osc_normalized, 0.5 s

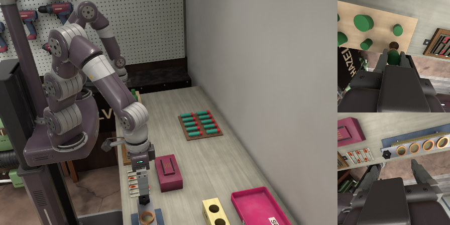R 306 -451 224, 0 0 -100, 0 -100 0, 94. L 274 250 131, 0 0 -100, 1 -100 0, 34. Base. Camera 303 -1105 843, 13 85 -52, 98 -18 -6

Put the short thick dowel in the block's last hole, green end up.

[-0.001, 0.000, 0.000, 0.000, 0.000, 0.000, -1.00, 0.158, -0.005, 0.005, 0.000, 0.000, 0.000, 1.00, -0.139, 0.000, 0.000]
